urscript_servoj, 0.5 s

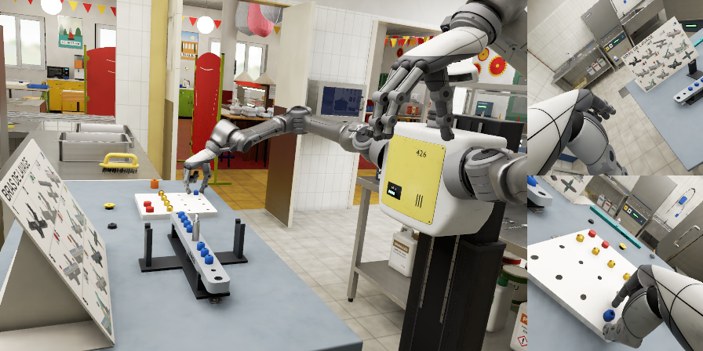R joints 37 92 -46 112 70 -45 36, 612 -499 35, 0 0 -100, 100 9 0, 16, tips 15 28 134, 17 74 136, 7 47 80, -11 43 72. L joints 65 87 -13 111 91 -103 40, 539 437 386, 0 0 -100, -100 0 0, 104, tips 9 10 133, 25 -112 135, 7 -113 135, -11 -113 131. Torso joints 647. Base. Camera 964 911 440, -39 -89 -23, -92 38 9
servoj([0.6386, 1.6100, -0.8010, 1.9541, 1.2132, -0.7912, 0.6223]) # right
rq_move(215) # right
set_thumb([0.015, 0.028, 0.134]) # right
set_index([0.017, 0.074, 0.136]) # right
set_middle([0.007, 0.047, 0.080]) # right
set_ring([-0.011, 0.043, 0.072]) # right
servoj([1.1370, 1.5250, -0.2329, 1.9371, 1.5831, -1.8038, 0.6987]) # left
rq_move(0) # left
set_thumb([0.009, 0.010, 0.133]) # left
set_index([0.025, -0.112, 0.135]) # left
set_middle([0.007, -0.113, 0.135]) # left
set_ring([-0.011, -0.113, 0.131]) # left
set_torso([0.647])
set_base([0.000, 0.000, 0.0000])

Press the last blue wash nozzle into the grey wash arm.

servoj([0.6374, 1.6100, -0.8005, 1.9600, 1.2072, -0.7925, 0.6301]) # right
set_index([0.016, 0.074, 0.136]) # right
set_middle([0.007, 0.047, 0.081]) # right
set_ring([-0.011, 0.043, 0.071]) # right
set_base([0.000, 0.000, 0.0001])
